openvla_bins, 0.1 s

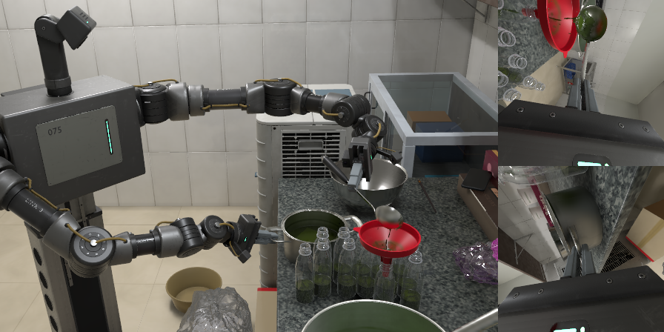R 67 207 1492, 83 15 54, -34 90 27, 6. L 254 47 1272, -34 66 -67, -21 -75 -63, 5. Camera 1728, -3 -91 -42

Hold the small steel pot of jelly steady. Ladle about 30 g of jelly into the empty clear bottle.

128 128 128 128 128 128 0 129 130 130 119 126 134 0
